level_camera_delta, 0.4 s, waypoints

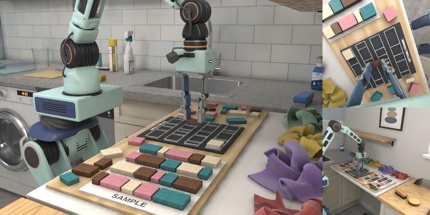R 94 251 853, 1 100 -1, -80 1 61, 35. Base. Camera 325, 0 26 96, 100 0 0

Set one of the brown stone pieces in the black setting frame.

R478503605501486500494 B500500500
